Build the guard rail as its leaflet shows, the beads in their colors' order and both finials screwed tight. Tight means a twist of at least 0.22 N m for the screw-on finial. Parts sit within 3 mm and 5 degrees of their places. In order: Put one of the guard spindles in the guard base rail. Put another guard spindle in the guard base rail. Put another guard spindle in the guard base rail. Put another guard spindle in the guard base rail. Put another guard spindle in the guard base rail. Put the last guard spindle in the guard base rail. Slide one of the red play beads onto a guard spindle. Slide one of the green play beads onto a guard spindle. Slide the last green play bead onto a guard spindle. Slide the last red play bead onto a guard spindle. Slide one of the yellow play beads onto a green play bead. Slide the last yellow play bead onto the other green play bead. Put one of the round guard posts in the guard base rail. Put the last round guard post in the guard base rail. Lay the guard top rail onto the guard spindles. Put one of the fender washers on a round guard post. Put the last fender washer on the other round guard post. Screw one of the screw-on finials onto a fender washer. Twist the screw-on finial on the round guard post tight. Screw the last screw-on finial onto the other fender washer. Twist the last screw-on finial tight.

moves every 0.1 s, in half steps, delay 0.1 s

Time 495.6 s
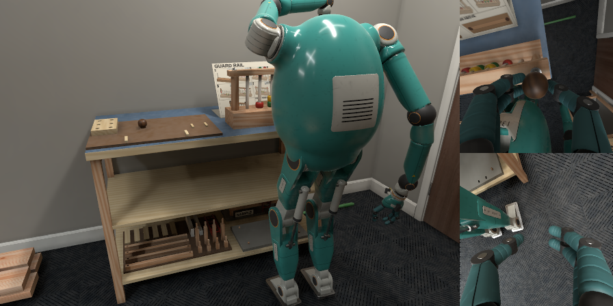C522 R671708556478595524598521507039t500471645i512528647m488528647e677579534 L611533651500600501600500505034t500525645i512475646m488474646e544483618

L502510506
L501510504
L501510502
L500510500
L500512500
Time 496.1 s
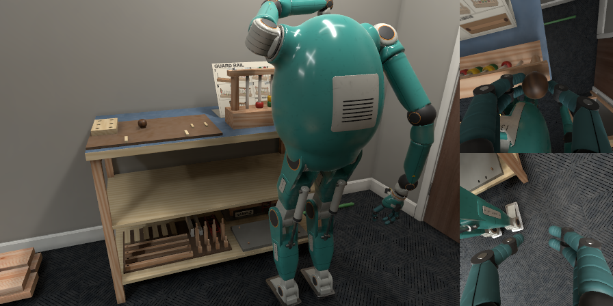C522 R671708556478595524598521507039t500471645i512528647m488528647e677579534 L611536651500600501600500505034t500525645i512475646m488474646e544485618

L500512500
L500508500
hold
hold
L500504500500550500500e498502501
L499504498500598500500
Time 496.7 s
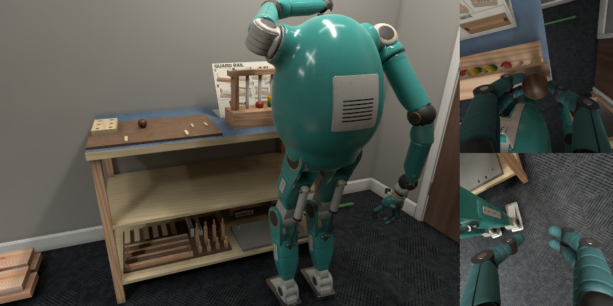C522 R671708556478595524598521507039t500471645i512528647m488528647e677579534 L611537651500600501600500491033t500525645i512475646m488474646e544485619

L499504498500618500500
L499504498500620500500
L499504498500620500500e499510504
L500504500498620501500
L500504500498620501500
